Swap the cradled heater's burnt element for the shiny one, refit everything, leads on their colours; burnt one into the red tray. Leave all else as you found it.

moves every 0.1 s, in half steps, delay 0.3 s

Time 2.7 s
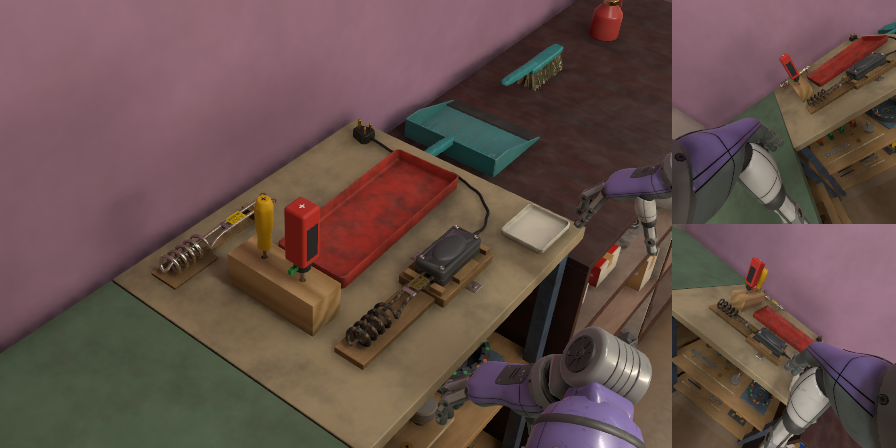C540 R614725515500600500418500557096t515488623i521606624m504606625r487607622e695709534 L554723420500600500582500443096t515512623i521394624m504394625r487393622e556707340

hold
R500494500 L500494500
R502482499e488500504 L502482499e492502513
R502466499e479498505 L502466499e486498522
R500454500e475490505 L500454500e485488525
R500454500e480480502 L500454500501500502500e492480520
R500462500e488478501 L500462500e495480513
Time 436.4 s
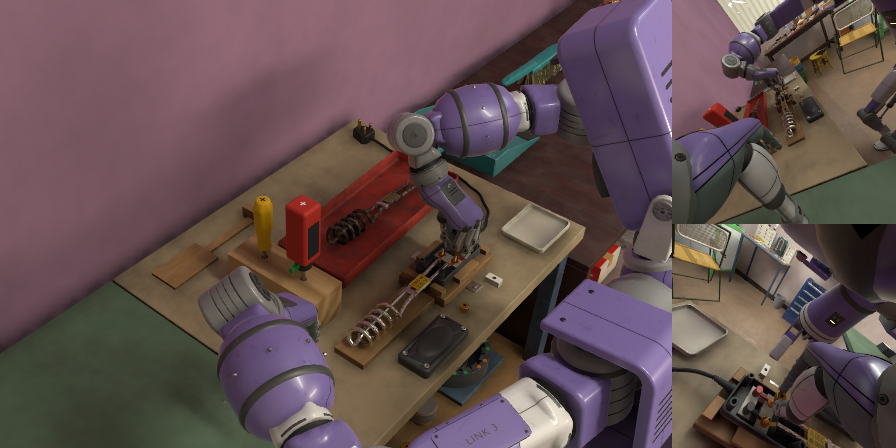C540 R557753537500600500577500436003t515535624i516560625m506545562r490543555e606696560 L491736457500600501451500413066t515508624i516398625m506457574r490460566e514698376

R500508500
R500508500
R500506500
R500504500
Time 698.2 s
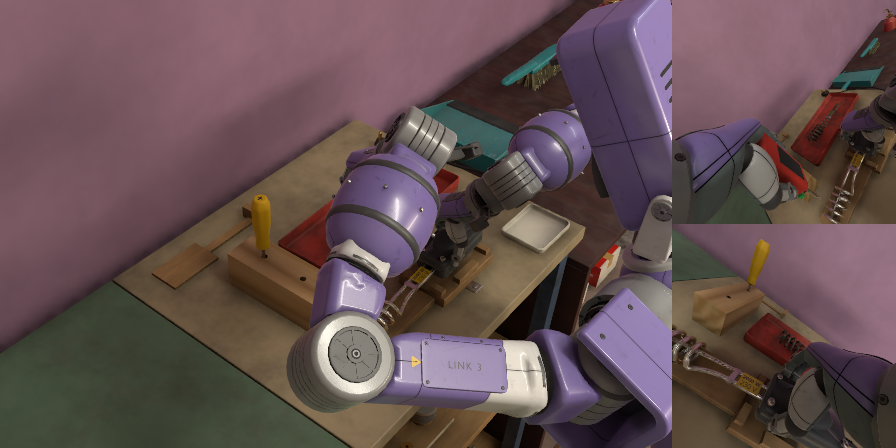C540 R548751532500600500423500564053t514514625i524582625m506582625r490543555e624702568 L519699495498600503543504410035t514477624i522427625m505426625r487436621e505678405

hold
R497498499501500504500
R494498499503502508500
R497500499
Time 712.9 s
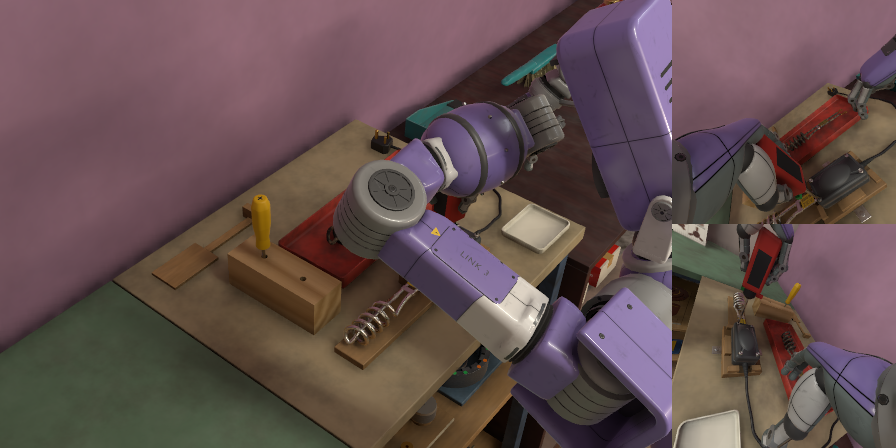C540 R580736574500600500402500482078t515500624i523594626m506594625r490540566e675698564 L551717527495600501576504435034t506476623i523428625m506424625r487433621e517668458

hold
L500500500t512446469r502506498
hold
L500502500497498499500
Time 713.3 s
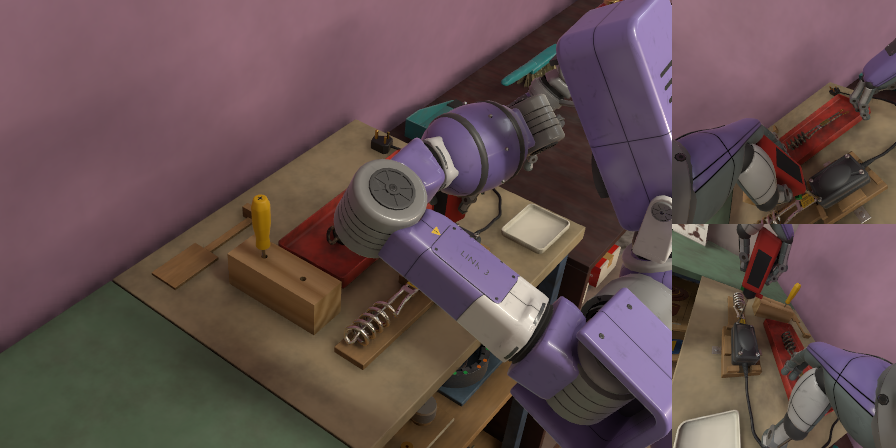C540 R580736574500600500402499482078t515500624i523594626m506594625r490540566e675698564 L551717526495600501576504435034t507476623i522429625m506425625r486434621e517668458

Lt513446469r502507498
L500502500498498501500
hold
hold
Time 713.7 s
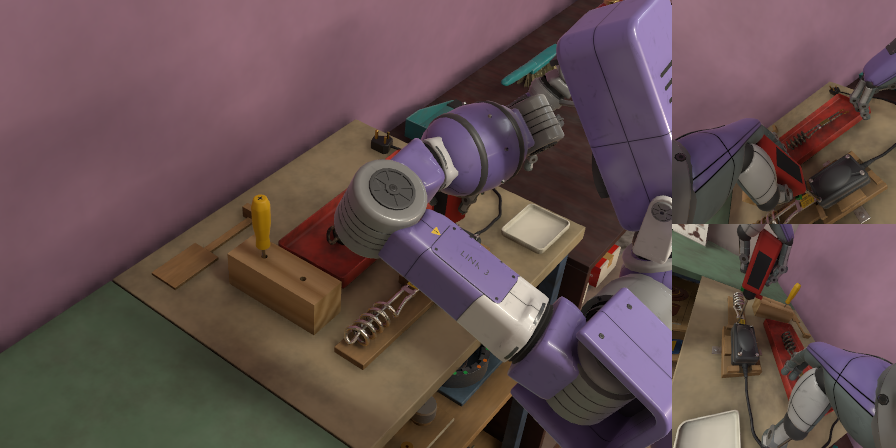C540 R580736574499600500402499482078t515500624i523594626m506594625r490540566e675698564 L551717527496600501577504436034t507476623i522429625m506425625r486434621e517669458

L500500500499496498500t514446468
L500498500500492500500
L501498502500500500500
L501496502498508501500t514446468m499523491r502505499e498494494
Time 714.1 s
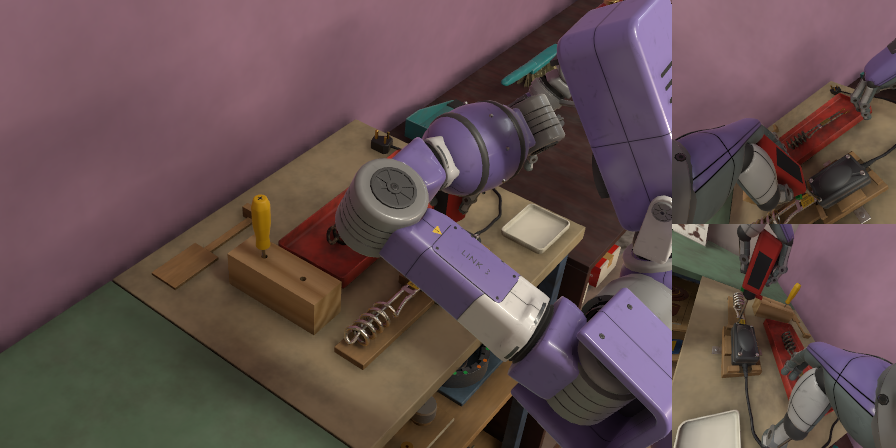C540 R580736574499600500402499482078t515500624i523594626m506594625r490540566e675698564 L551717527495600501577504437035t508476623i522429625m506425625r486434621e517669459

L500496500500502500500e503492498
L500496500500492500500r502503499
L500496500500498500500t512445468m500522492r502498500
L500494500500506500500
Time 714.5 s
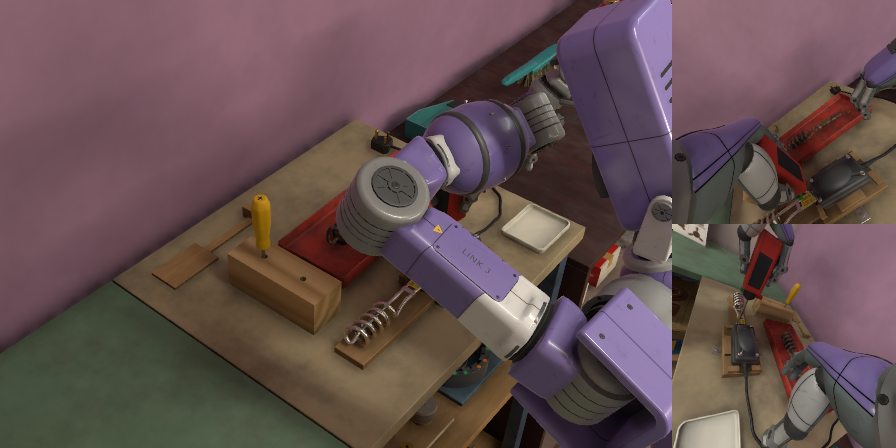C540 R580736574499600500402499482078t515500624i523594626m506594625r490540566e675698564 L551717527495600500577504436035t510477624i522428625m505425625r486435621e517668459

L500494500500504500500r502500500
L500494500500498500500r502503499
L502494499500496500500
L502494499
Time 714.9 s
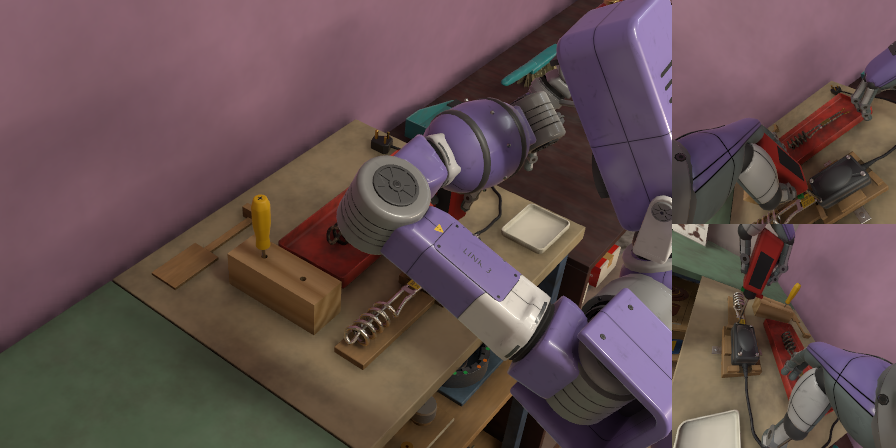C540 R580736574500600500402499482078t515500624i523594626m506594625r490540566e675698564 L551717527495600500577504436035t512477624i522428625m505425625r487435621e518668459

L500494500r502501500
hold
hold
Lr501499500
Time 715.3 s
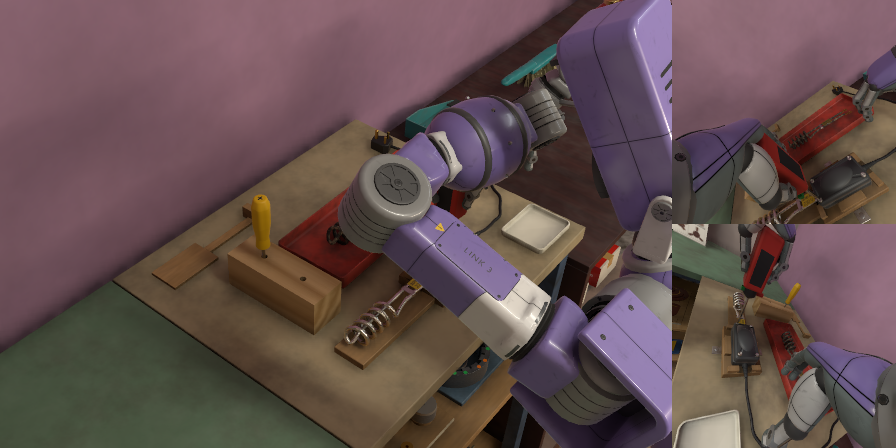C540 R580736574499600500402499482078t515500624i523594626m506594625r490540566e675698564 L551716527496600500578504438035t513477624i522428625m505426625r487436621e518667459

hold
L500494500
L500490500
L500488500t511445467r502501500
L503486501
L507482507500504500500
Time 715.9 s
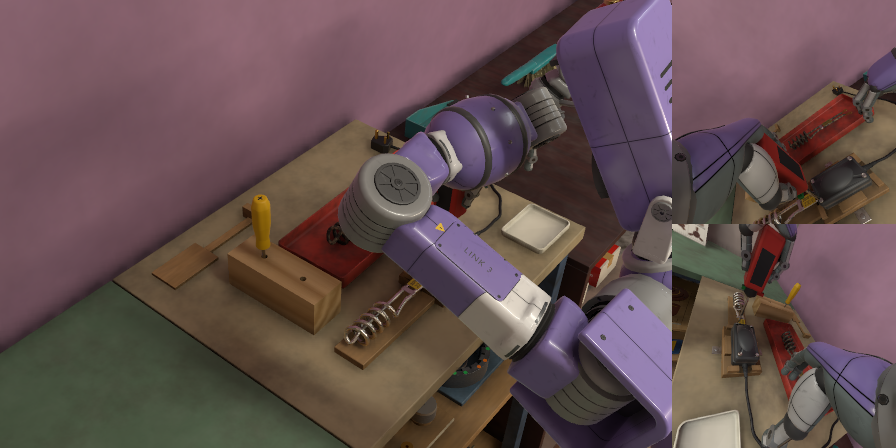C540 R580736574500600500402499482078t515500624i523594626m506594625r490540566e675698564 L551715527496600500578504438035t513477624i522428625m505426625r486436621e518667459

L515482514500512500500m500521492r501498500
L527488528500522500500
L537494540500530500500
L543496545500534500500r502500500
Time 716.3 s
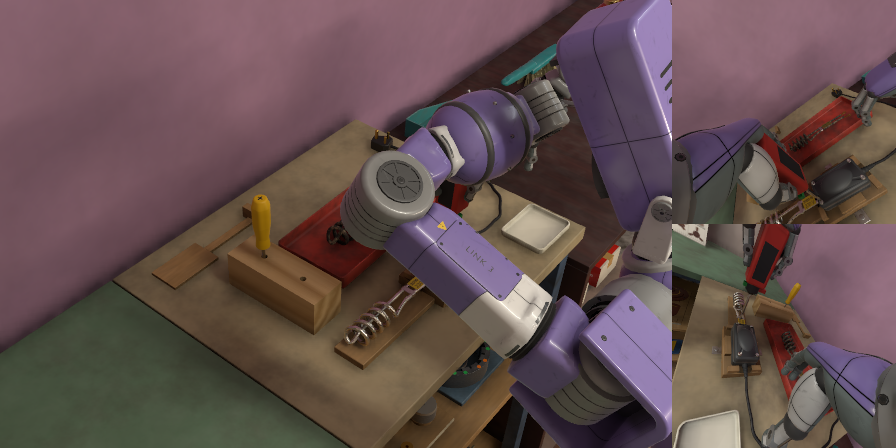C540 R580736574500600500402500482078t515500624i523594626m506594625r490540566e675698564 L552712528496600500577504436035t513477624i522428625m505426625r487436621e519666459

L546498546500534500500e518504526
L546500546502534499500e518506526
L541500542502532499500e517508525
L530504533500524500500
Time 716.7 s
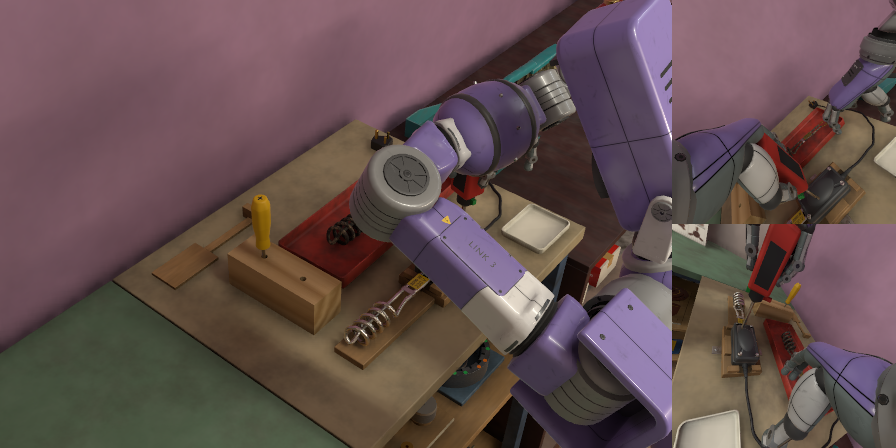C540 R580736574500600500402500482078t515500624i523594626m506594625r490540566e675698564 L560711537496600501561503421035t513477624i522427625m504426625r486436621e521667464

L519510521501516502500
L510510510
L504502502502502499500
hold
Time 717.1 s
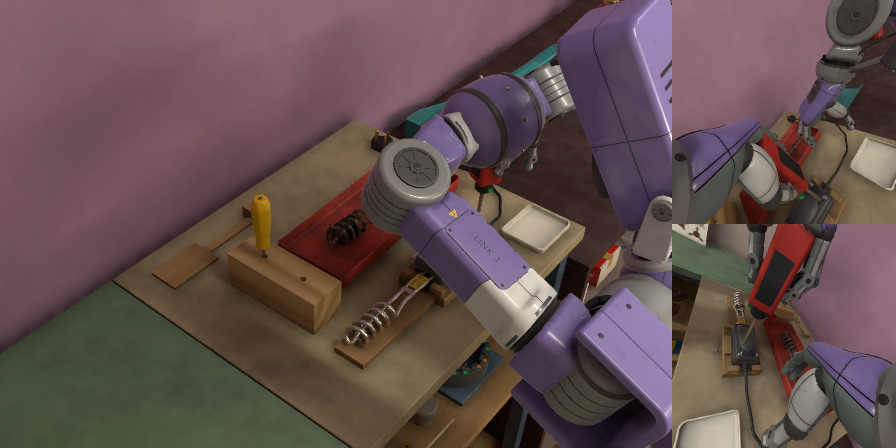C540 R580736574500600500402500482078t515500624i523594626m506594625r490540566e675698564 L568712545496600502543503410035t514477624i522427625m504426625r487436621e525668469

L499498498
hold
L497504499
L497508499499502498500
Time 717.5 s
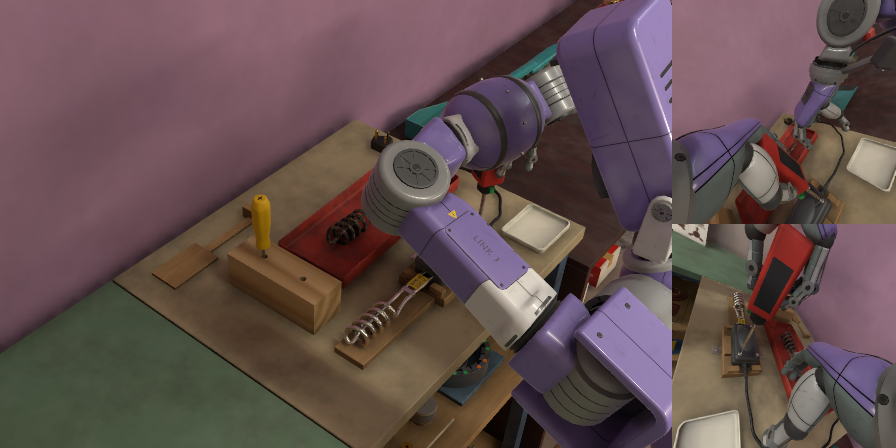C540 R580736574499600500402499482078t515500624i523594626m506594625r490540566e675698564 L569713546496600503541504409035t514477624i522427625m504426625r487436621e525670470

L498514501
L500518500
L502520499
L502520499
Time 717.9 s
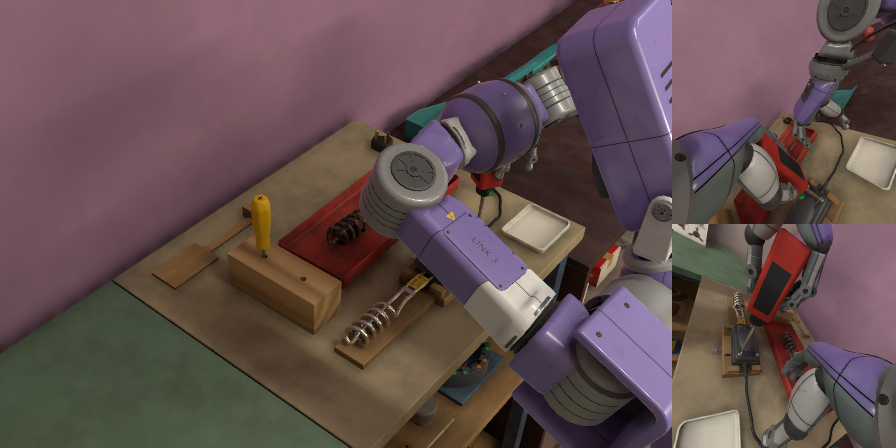C540 R580736574499600500402499482078t515500624i523594626m506594625r490540566e675698564 L568715546497600502541503409035t514477624i522427625m504426625r487436621e524671470

hold
L498516501
L498514501
L499512498
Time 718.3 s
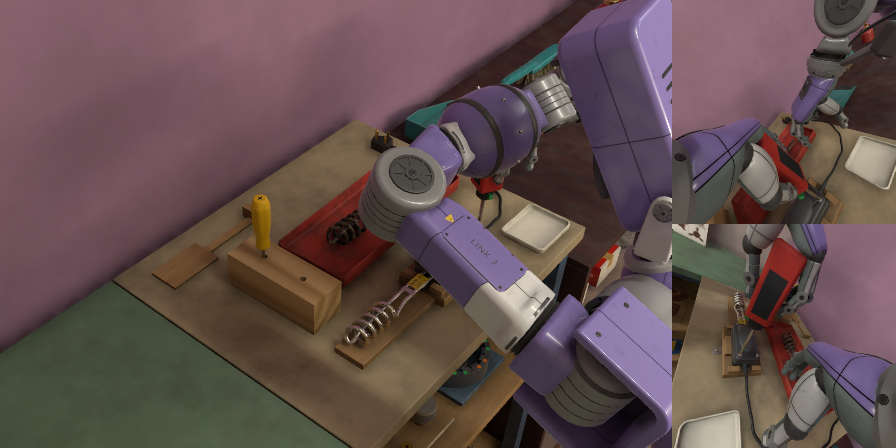C540 R580736574499600500402499482078t515500624i523594626m506594625r490540566e675698564 L569716546497600503540504409035t514477624i522428625m504426625r487437620e524672470

L499510498
hold
hold
Lt509445467m500520494r501498501
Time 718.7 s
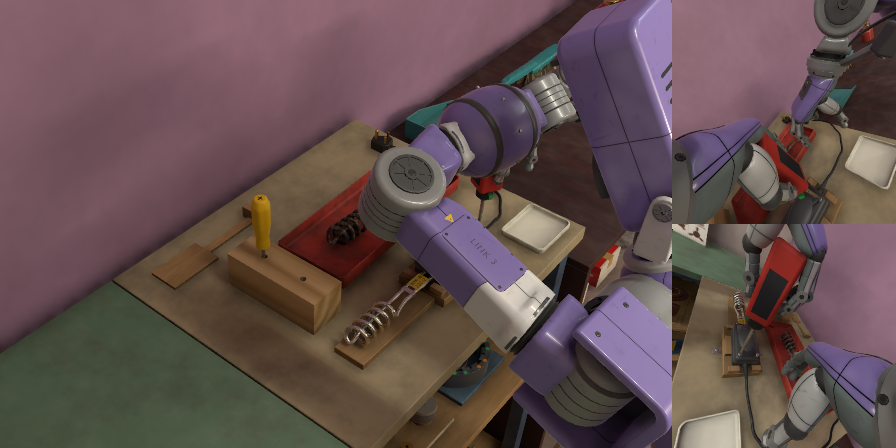C540 R580736574499600500402499482078t515500624i523594626m506594625r490540566e675698564 L569716546497600503541504409035t514477624i522427625m504426625r487437620e524672470

L500512500
hold
hold
L498510501m501520493r501497501
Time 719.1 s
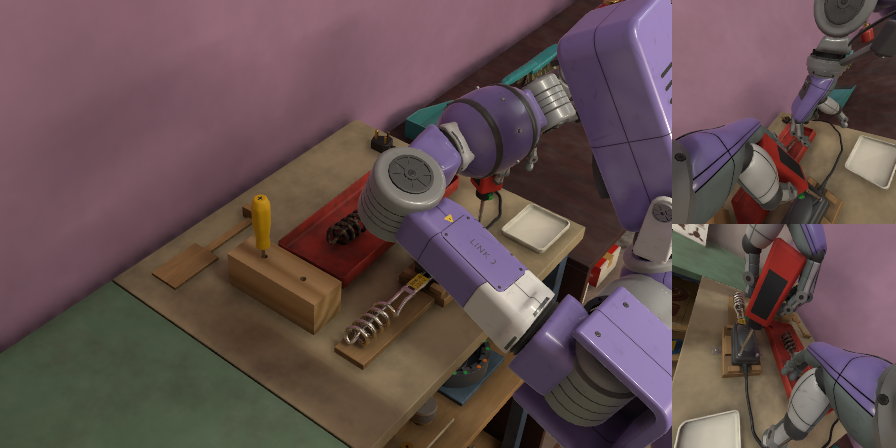C540 R580736574499600500402499482078t515500624i523594626m506594625r490540566e675698564 L569717546497600503541504409035t514477624i522427625m504426625r487437621e524672470

hold
hold
L499512498
hold
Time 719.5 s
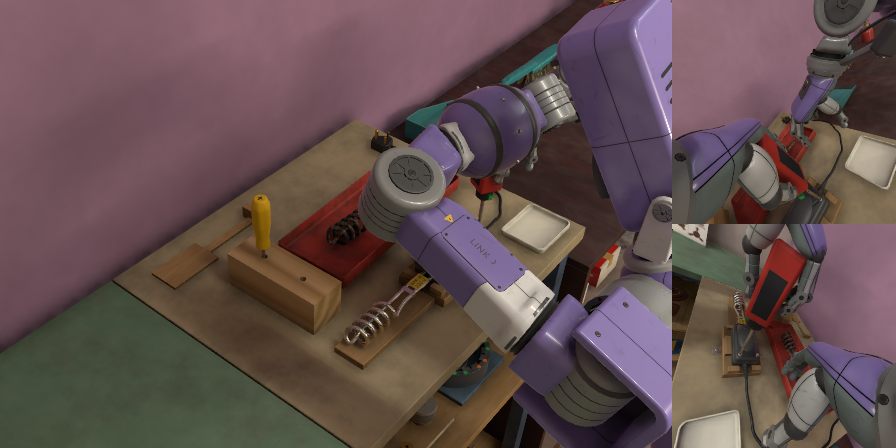C540 R580736574499600500402499482078t515500624i523594626m506594625r490540566e675698564 L569717546497600503541504409035t513477624i522427625m504426625r486436621e524672470

hold
hold
hold
hold
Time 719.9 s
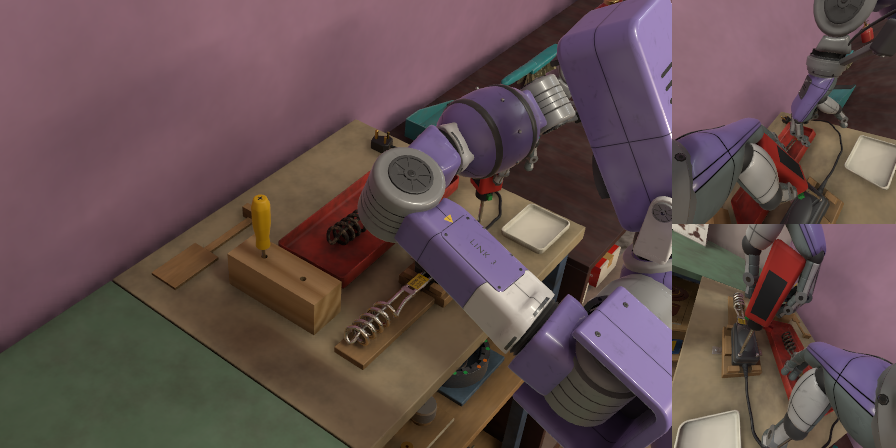C540 R580736574499600500402499482078t515500624i523594626m506594625r490540566e675698564 L569717546497600503540504409035t513477624i522427625m504426625r486436621e524672470

hold
hold
hold
hold
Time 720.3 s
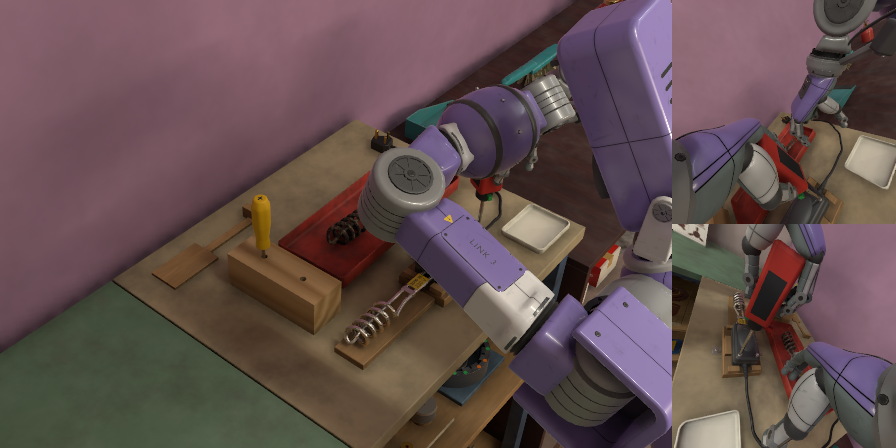C540 R580736574499600500402499482078t515500624i523594626m506594625r490540566e675698564 L569717546497600503540504409035t513477624i522427625m504426625r486436621e524672470

L500512500
hold
hold
hold
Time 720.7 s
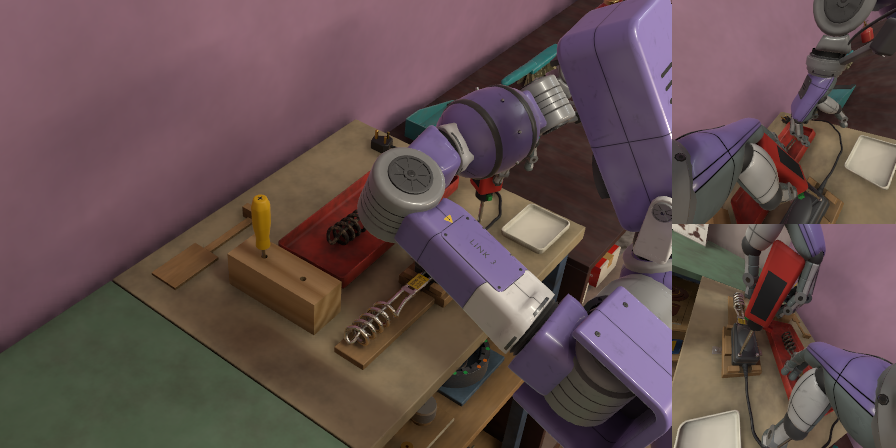C540 R580736574499600500402499482078t515500624i523594626m506594625r490540566e675698564 L569717546497600503540504409035t513477624i522427625m504426625r486436621e524672470

hold
hold
hold
hold
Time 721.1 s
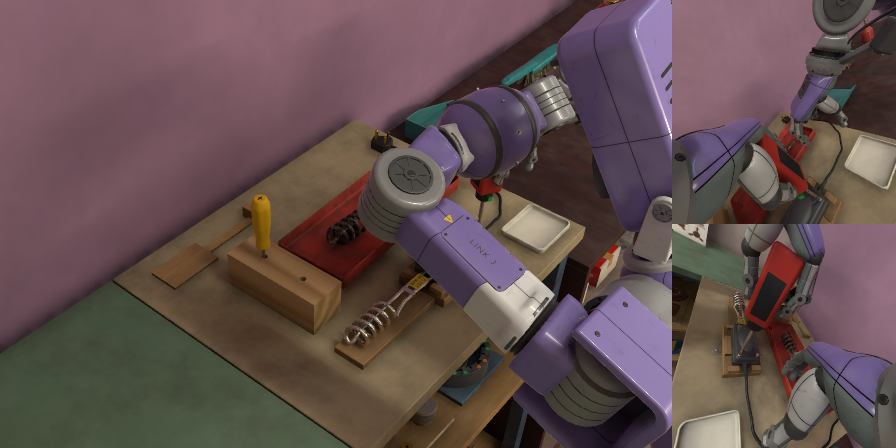C540 R580736574499600500402499482078t515500624i523594626m506594625r490540566e675698564 L569717546497600503541504409035t513477624i522427625m504426625r486436621e524673470

L498512501
hold
L500510500
Lt504445467i499537486r501493502
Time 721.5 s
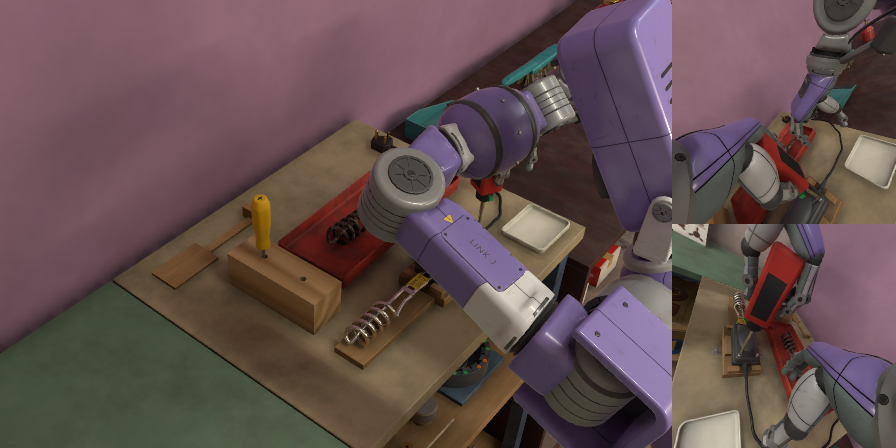C540 R580736574499600500402499482078t515500624i523594626m506594625r490540566e675698564 L568717546497600503541504409035t516477624i521427625m504427625r486438620e524672470

hold
Lt498445467i500538485r500488503
L502512503
Lt496445467
